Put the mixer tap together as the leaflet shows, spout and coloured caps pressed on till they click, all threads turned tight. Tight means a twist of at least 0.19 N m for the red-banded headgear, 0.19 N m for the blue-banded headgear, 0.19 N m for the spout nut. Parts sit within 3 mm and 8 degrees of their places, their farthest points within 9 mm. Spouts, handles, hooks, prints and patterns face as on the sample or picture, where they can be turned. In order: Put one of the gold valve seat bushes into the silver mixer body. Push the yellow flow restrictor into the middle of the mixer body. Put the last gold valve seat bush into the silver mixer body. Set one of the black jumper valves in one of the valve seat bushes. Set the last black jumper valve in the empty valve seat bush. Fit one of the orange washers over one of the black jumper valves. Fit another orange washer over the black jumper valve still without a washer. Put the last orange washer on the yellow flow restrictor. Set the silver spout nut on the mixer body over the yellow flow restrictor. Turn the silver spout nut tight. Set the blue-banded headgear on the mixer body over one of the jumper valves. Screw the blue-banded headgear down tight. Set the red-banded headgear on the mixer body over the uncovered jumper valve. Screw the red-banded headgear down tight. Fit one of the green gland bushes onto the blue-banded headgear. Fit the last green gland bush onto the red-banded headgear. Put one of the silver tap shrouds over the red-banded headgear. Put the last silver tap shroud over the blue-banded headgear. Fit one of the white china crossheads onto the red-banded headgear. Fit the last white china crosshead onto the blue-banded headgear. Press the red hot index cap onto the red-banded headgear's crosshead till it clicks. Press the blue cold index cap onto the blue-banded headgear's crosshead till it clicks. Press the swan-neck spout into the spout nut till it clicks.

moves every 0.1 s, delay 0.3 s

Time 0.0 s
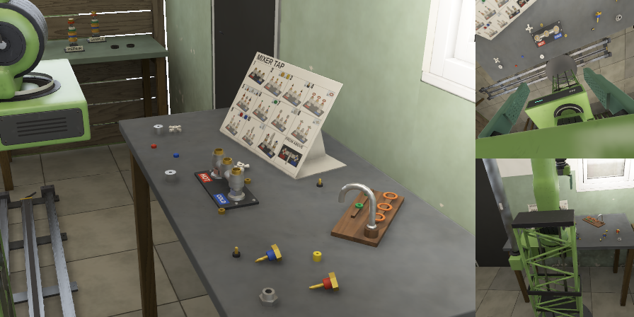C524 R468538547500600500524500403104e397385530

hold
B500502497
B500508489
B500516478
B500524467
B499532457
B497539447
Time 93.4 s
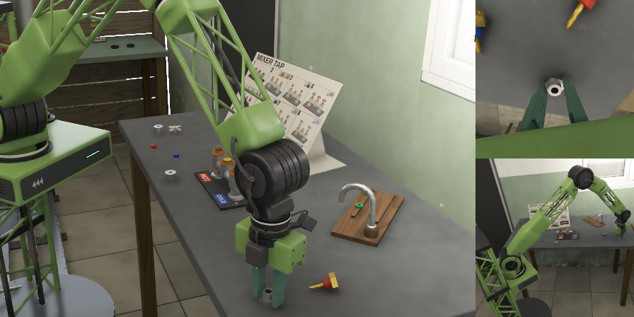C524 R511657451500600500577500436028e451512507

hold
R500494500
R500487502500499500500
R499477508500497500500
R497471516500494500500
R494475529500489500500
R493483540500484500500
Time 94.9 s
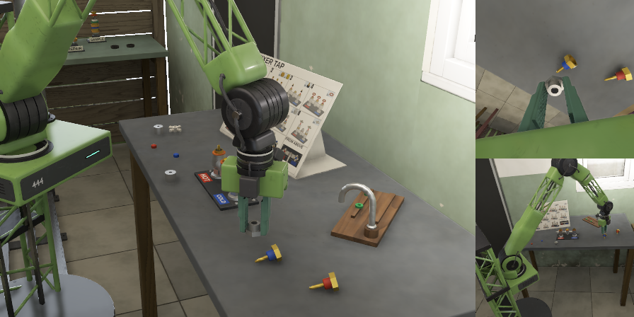C524 R505641485500600499597500475028e444490531

R491491550501481500500
R491491551501481500500
R491491551500481501500
R491492550500481501500
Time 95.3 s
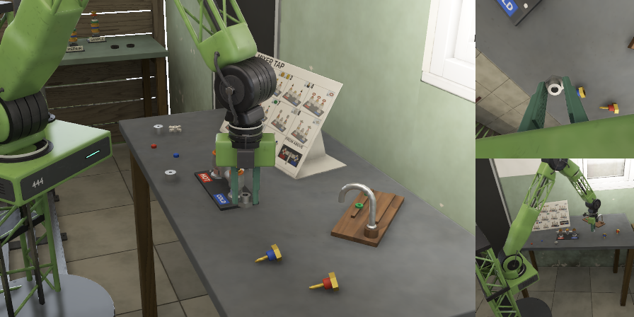C524 R501637506501600499600500504028e441482544

R491491550501481500500
R491491550501481500500
R491491549500481500500
R492492546500483500500
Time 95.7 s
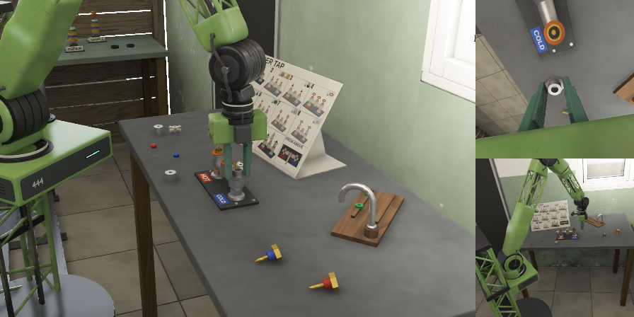C524 R497633528500600499595500532028e437475558

R493495539501485500500
R495499531501488500500
R497506519501493500500
R498510510500496500500
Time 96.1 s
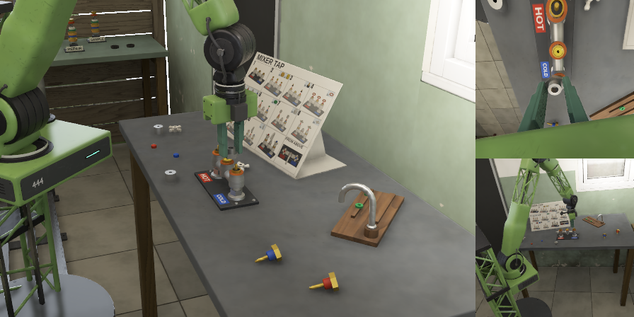C524 R493630549501600499583500556028e433470571

R500510503
R500505501
hold
hold
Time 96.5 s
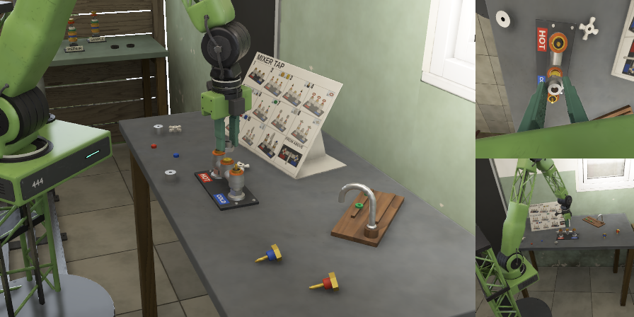C524 R491632558501600500575500566028e434469575

hold
hold
hold
R499503501
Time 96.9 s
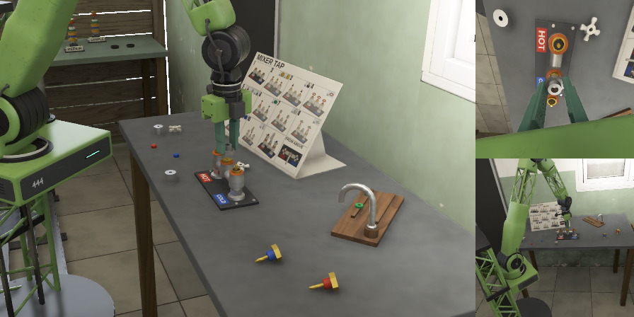C524 R491633558501600500575500567028e435470575

R499506502
R500508501
R500508500
R500506500
R500504500
R500502500
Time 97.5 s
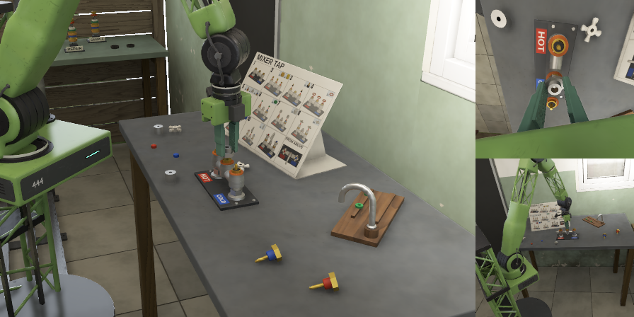C524 R491635559501600500575500567028e436471575

R500502500
R500502500
R500503500
hold
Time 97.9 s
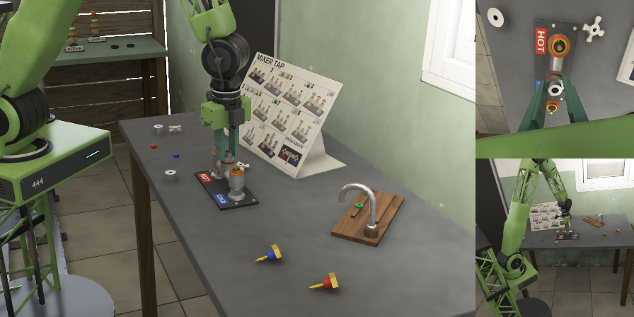C524 R491637558500600500575500566028e438472574

R500504500
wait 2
R500502500
R500500500500502500500
R500500500500512500500
R500500500500524500500
R500500500500533500500
R500500500500538500500
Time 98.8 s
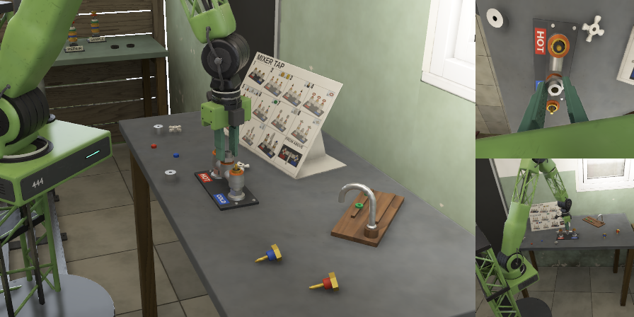C524 R491637558501600500577500564028e438472574

R500500500500540500500
R500500500500540500500
R500500500500540500500
R499500500500541500500
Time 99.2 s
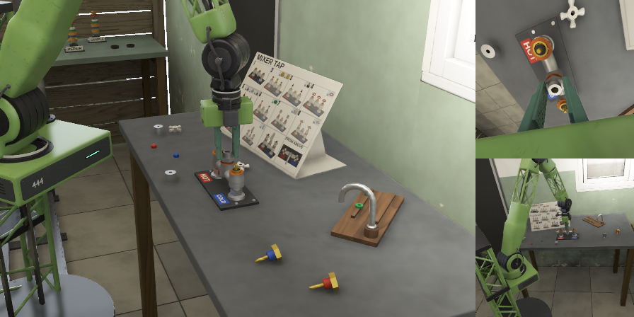C524 R491637558500600500598500519028e438472574

R499500500500541500500
R499500500500540500500
R499500500500540500500
R499500500500541500500
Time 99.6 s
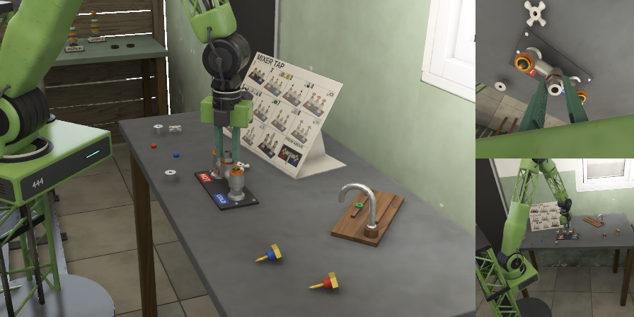C524 R491637558500600499592500460028e438472574

R499500500500541500500
R499500500500540500500
R498500500500540500500
R498500501500541500500
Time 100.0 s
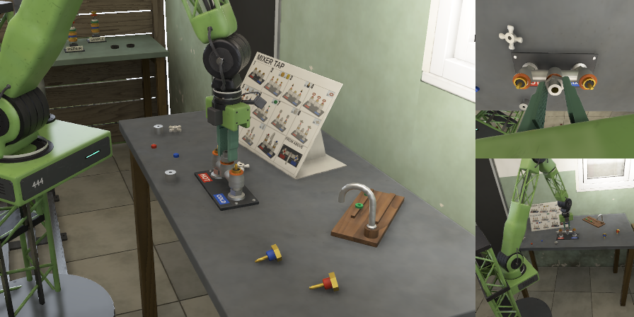C524 R491637558500600499553500415028e439472574

R498500501500542500500
R498500501500542500500
R498500501500542500500
R498500501500542500500
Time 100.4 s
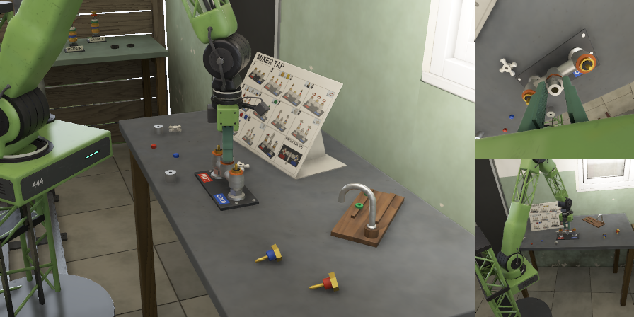C524 R491638558500600499496499400028e439472574

R498500501500542500500
R498500502501542500500
R498500502501543500500
R499500502500543500500
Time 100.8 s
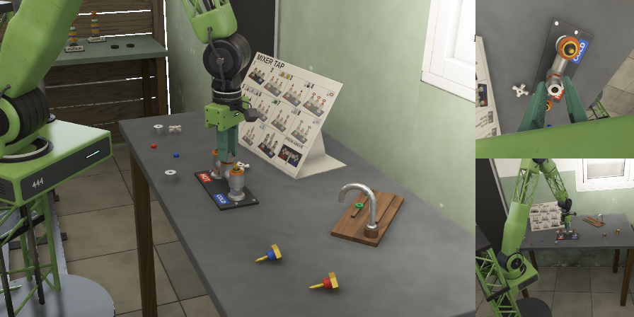C524 R491638558500600499438499421028e439472574

R499500502501542500500
R499500502501542500500
R499500502500542500500
R499500502500542500500
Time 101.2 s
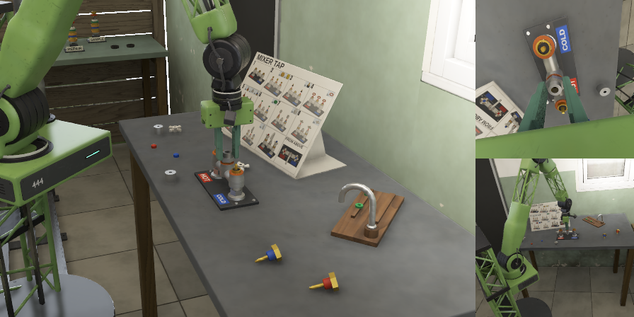C524 R491638558500600499404500473028e439472574

R499500502501542500500
R500500502501542500500
R500500502501542500500
R500500502500542500500
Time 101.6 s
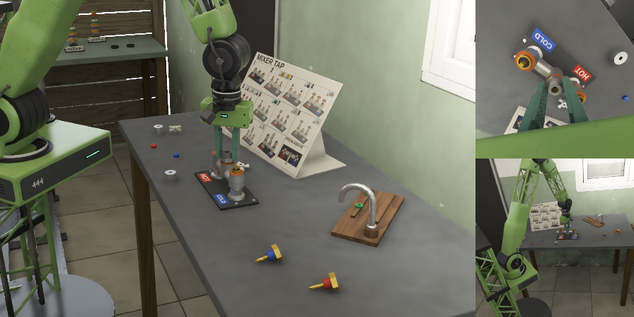C524 R491638558500600500406500534028e439472574

R500500502500542500500
R500500502501542499500
R500500502500541499500
R500500501500537500500
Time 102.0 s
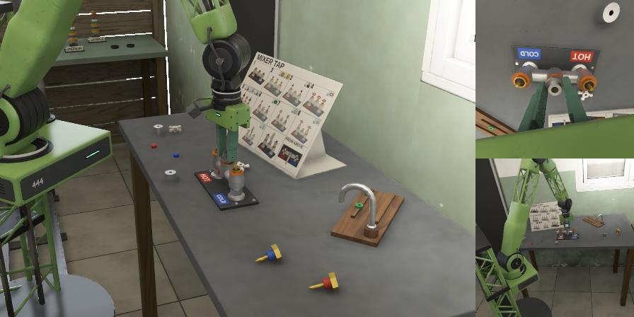C524 R491638558500600500438500578028e439472574

R500500501501530500500
R500500501500518500500
hold
hold
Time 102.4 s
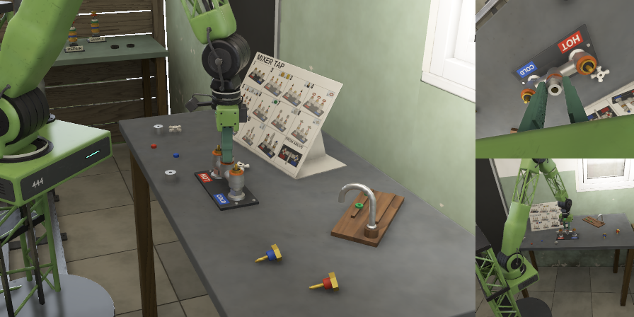C524 R491638558500600500497500600028e439472574

hold
R500500501501500500510
hold
R500500501500499500500
hold
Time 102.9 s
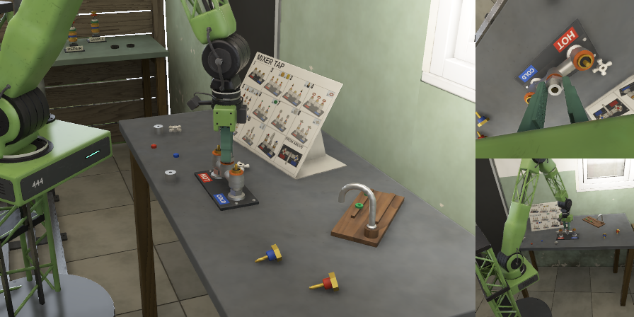C524 R491638558500600500508500600028e439472574

R500500500500493500500
R500500500500482500500
R500500500500471500500
R500500500500463500500
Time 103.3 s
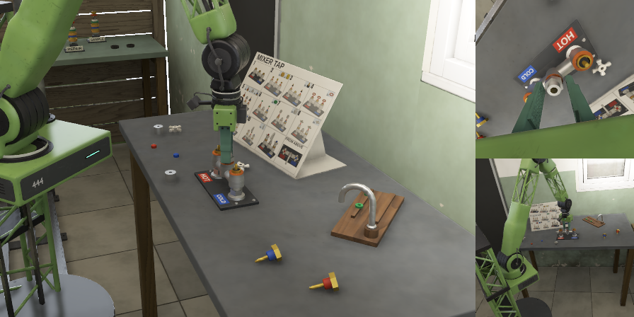C524 R491638559500600500507500600038e439472574

R500500500500460500500
R501501500500459500500
R500501500500458500500
R500500499500458500500
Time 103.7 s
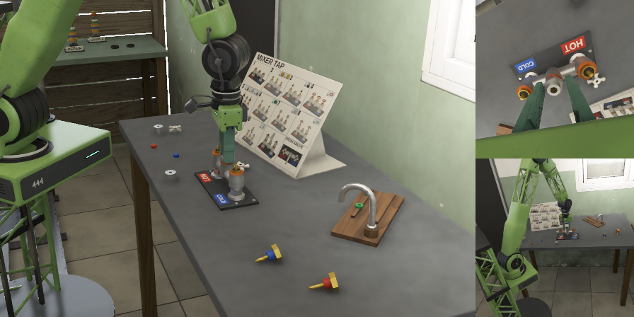C524 R491638559500600500469500595038e439472574

R500500500500459500500
R500500500500459500500
R500500500500458500500
R500500500500458500500
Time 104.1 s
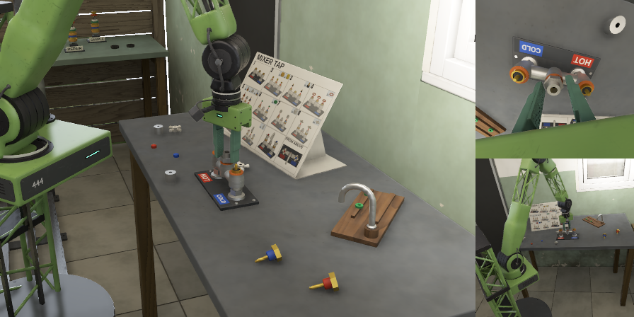C524 R491638558500600500420500560038e439472574

R500501500500459500500
R500500500500459500500
R500500499500459500500
R500500500500459500500
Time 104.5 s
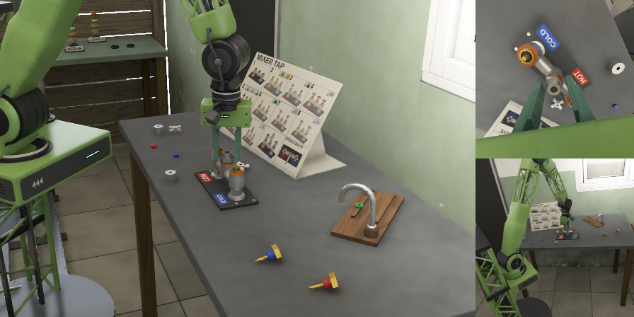C524 R491638558500600500400500502038e439472574

R500500500500458500500
R500500500500458500500
R500500500500459500500
R500500500500459500500
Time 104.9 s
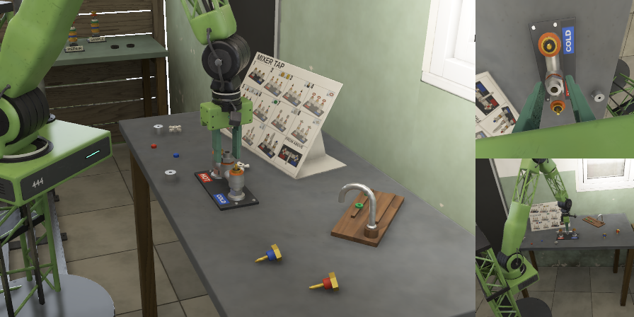C524 R491638558500600500417500445038e439473574

R500500500500458500500
R501501500500458500500
R500500500500459500500
R500500500499459500500
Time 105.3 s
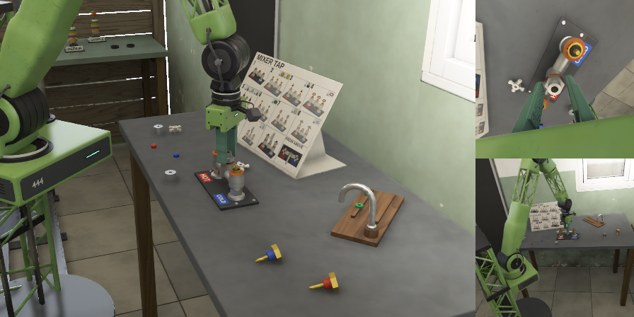C524 R491638558500600500464500407038e439472574

R500500500499459500500
R500501500500459500500
R500500499500458500500
R500500499500458500500
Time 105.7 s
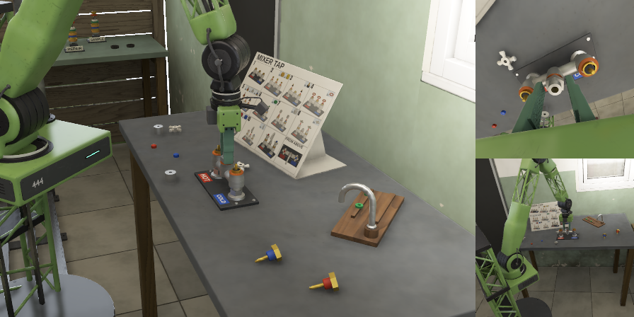C524 R491638558500600500524500403038e439473574

R500500500500459500500
R500500500500459500500
R500500500500458500500
R500500500500458500500
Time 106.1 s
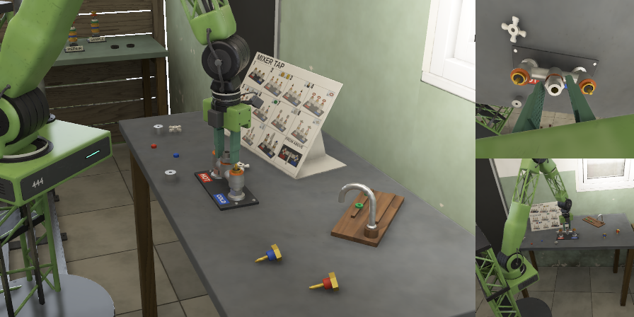C524 R491638558500600500571499430038e439473574

R500500500500459500500
R500500500500461500500
R500501500500465500500
R500501500500473500500
